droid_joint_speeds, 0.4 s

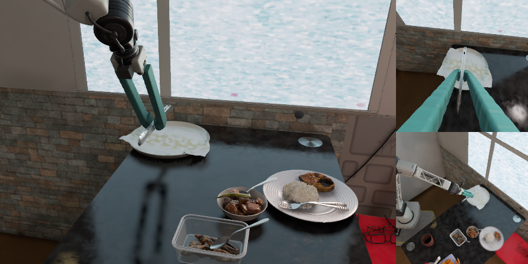R joints -2 14 113 42 33 -72, 881 178 878, 41 38 -83, 68 -73 0, 12. Torso joints 192. Camera 391 -792 1324, 52 75 -41, 83 -56 1

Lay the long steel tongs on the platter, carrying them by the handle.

[-0.13, 0.22, -0.26, -0.05, -0.05, 0.16, 0.97, 0.000]
